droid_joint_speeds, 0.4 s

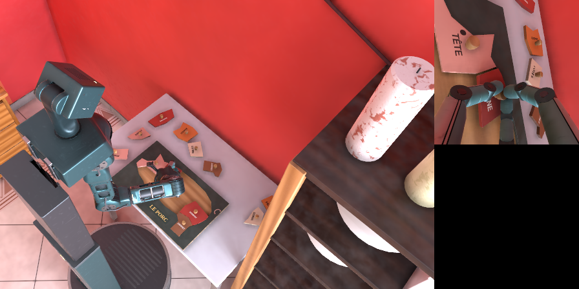R joints 31 -8 97 41 -106 -11, 401 4 48, 68 39 -62, 69 -61 39, 7, tips 0 -15 152, 4 2 147, -14 8 152. Torso joints 765. Base. Camera -202 -645 1736, 42 30 -86, 68 -73 8

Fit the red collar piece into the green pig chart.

[-0.03, 0.02, -0.08, -0.01, 0.05, -0.03, 1.00, 0.000, 0.000, 0.000, 0.003, 0.003, 0.000, 0.000, 0.000, -0.003, 0.000, 0.000, 0.000, 0.000]
